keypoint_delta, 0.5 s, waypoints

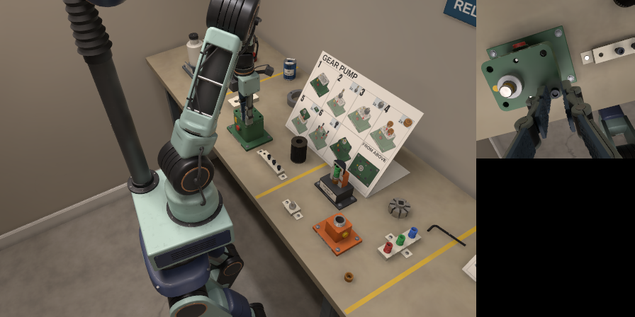R -23 823 1021, 0 100 0, 47 0 -88, 19. Base. Camera 1805, -5 71 71, 100 6 0

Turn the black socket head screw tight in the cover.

R501500500499499475498499525 B500500500
